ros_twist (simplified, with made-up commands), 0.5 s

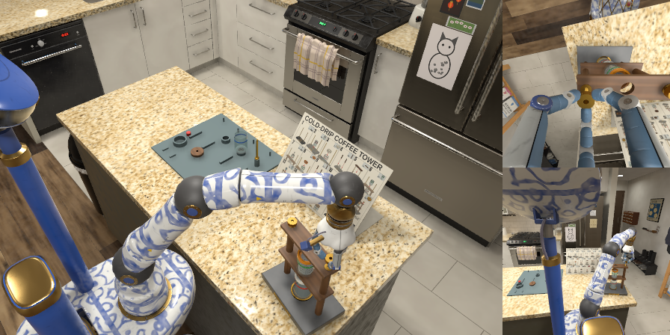R 426 -369 311, 1 1 -100, 65 76 1, 22, tips 0 -18 147, 17 9 147, -17 10 146. Base. Camera -106 -675 1163, 48 55 -68, 75 -66 0

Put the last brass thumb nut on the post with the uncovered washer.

twist: {linear: {x: 0.000, y: -0.001, z: -0.010}, angular: {x: 0.00, y: 0.00, z: 0.00}}
gripper: {position: 0.007}
thumb: {thumb_x: 0.000, thumb_y: 0.001, thumb_z: -0.001}
index: {index_x: 0.000, index_y: 0.000, index_z: 0.000}
middle: {middle_x: -0.002, middle_y: -0.001, middle_z: 0.001}
cmd_vel: {linear: {x: 0.000, y: 0.000}, angular: {z: 0.000}}
